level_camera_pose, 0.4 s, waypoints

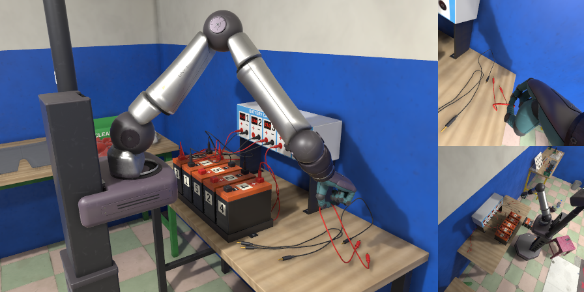R 289 469 854, -2 100 7, 91 -1 41, 0, tips 19 39 106, 20 51 107, 6 45 62, -10 43 56, -22 42 51. Base. Camera 1502, -1 32 95, 100 2 0
R572617463498600507591499541000t500500500i500500500m500500500r500500500l500500500 B500500500

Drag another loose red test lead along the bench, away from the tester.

R541655460498600507596500528000t500512493i501489493l501499500
